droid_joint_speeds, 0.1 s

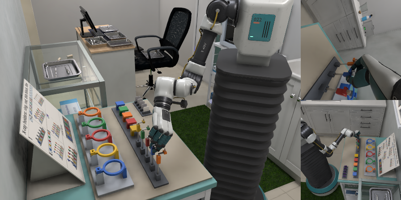R joints 12 15 103 17 -65 -46, 556 -305 119, 37 -40 -84, 77 63 4, 0, tips 15 36 124, 16 59 125, 6 44 69, -10 40 61, -21 39 55. Torso joints 448. Base. Camera 1221 -101 686, -84 -27 -48, -30 95 -1

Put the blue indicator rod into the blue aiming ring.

[0.09, 0.08, -0.08, 0.19, -0.10, 0.05, 1.00, 0.000, 0.000, 0.000, 0.000, 0.000, 0.000, 0.000, 0.000, 0.000, 0.000, 0.000, 0.000, 0.000, 0.000, 0.000, 0.000, 0.000, 0.000, 0.00]
